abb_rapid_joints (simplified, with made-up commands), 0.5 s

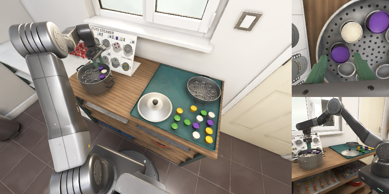R joints 53 57 45 0 78 124, 414 -583 921, 0 0 -100, -5 100 0, 49. Torso joints 414. Base. Camera -142 -72 1446, 21 -55 -81, -93 -36 0
MoveAbsJ [53.2,57.1,45.0,-0.2,77.7,123.9], v10, fine, tool0;
g_MoveTo 48.7;
Set_torso [414.1];
Set_base [0.0,0.0,0.0];

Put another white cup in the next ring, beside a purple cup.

MoveAbsJ [58.5,47.3,52.3,-0.1,80.5,116.3], v300, fine, tool0;
g_MoveTo 53.7;
